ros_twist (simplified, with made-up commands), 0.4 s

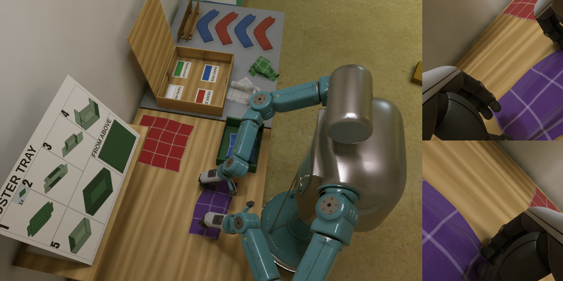R 499 110 14, -3 0 -100, 100 6 -3, 7, tips 16 38 122, 21 59 124, 4 59 124. L 437 284 73, 4 -1 -100, -100 4 -4, 34, tips 15 -22 124, 21 -71 125, 4 -71 125. Base. Camera 358 618 1256, 13 -50 -85, -97 -25 0

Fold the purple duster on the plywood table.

right_twist: {linear: {x: -0.001, y: 0.000, z: 0.000}, angular: {x: 0.00, y: -0.04, z: 0.00}}
right_gripper: {position: 0.006}
right_thumb: {thumb_x: 0.000, thumb_y: 0.011, thumb_z: -0.002}
right_index: {index_x: 0.000, index_y: -0.012, index_z: -0.001}
right_middle: {middle_x: 0.000, middle_y: -0.007, middle_z: 0.000}
left_twist: {linear: {x: 0.000, y: 0.000, z: 0.000}, angular: {x: 0.00, y: 0.00, z: 0.00}}
left_gripper: {position: 0.034}
left_thumb: {thumb_x: 0.000, thumb_y: 0.000, thumb_z: 0.000}
left_index: {index_x: 0.000, index_y: 0.000, index_z: 0.000}
left_middle: {middle_x: 0.000, middle_y: 0.000, middle_z: 0.000}
cmd_vel: {linear: {x: 0.000, y: 0.000}, angular: {z: 0.000}}
